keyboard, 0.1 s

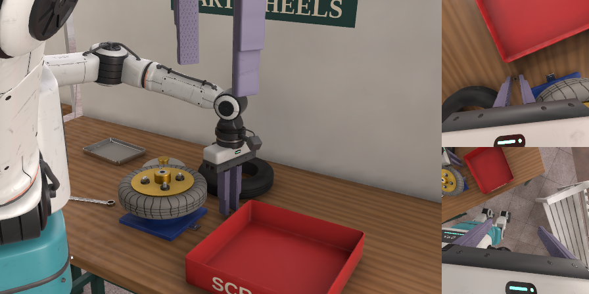R -6 128 523, 0 100 0, 44 0 -90, 128. L 26 599 1051, 0 100 0, -71 0 -70, 22. Base. Camera 620, 0 39 92, 100 -1 0

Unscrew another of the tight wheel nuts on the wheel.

L> a2 r21 s1 e9 x4
